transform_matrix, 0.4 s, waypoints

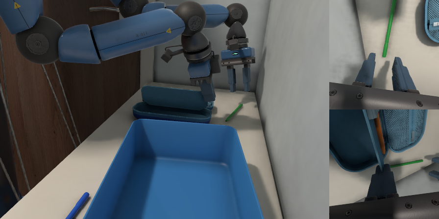R 567 -5 77, 30 32 -90, 12 92 37, 2. L 672 147 61, 16 -22 -96, -88 41 -24, 34. Base. Camera 506 -757 317, -7 93 -36, 99 9 4
right matrix: -0.945 0.119 0.304 0.567 0.218 0.923 0.317 -0.005 -0.243 0.366 -0.899 0.077; gripper: 0.002
left matrix: -0.443 -0.882 0.159 0.672 -0.887 0.405 -0.223 0.147 0.132 -0.240 -0.962 0.061; gripper: 0.034
base: 0.000 0.000 0.000

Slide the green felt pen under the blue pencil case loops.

right matrix: -0.946 0.119 0.303 0.566 0.218 0.923 0.318 -0.005 -0.242 0.366 -0.899 0.077; gripper: 0.000
left matrix: -0.443 -0.882 0.159 0.673 -0.887 0.405 -0.223 0.145 0.132 -0.240 -0.962 0.058
